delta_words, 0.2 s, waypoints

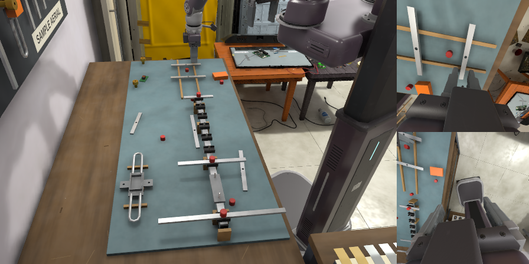R 246 407 1189, 0 100 0, 85 0 53, 94. L -9 614 1290, 1 100 -1, -11 1 99, 25. Base. Camera 667, 1 63 78, 100 -2 0

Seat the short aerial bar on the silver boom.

R right 0 tipaway 0 L right 1 down 5 B500500500
